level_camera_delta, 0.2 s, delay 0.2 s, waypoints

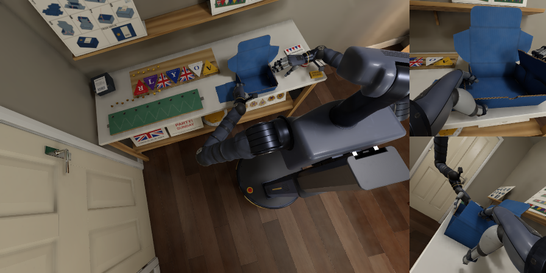R 367 975 718, -63 77 -14, -75 -64 -16, 96, tips 16 -12 123, 21 106 124, 5 107 125, -12 107 122, -28 104 103. L 160 1009 620, 52 75 41, 44 18 -88, 67, tips 15 -17 125, 21 -95 125, 4 -102 124, -13 -107 121, -28 -105 102. Base. Camera 1806, -10 94 32, 99 10 0

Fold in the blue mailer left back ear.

R500500500500500500499t500500500i501500500m499500500r500500500l500501500 L500500501499500500529t500538494i501488498m500494501r500498500l500498499
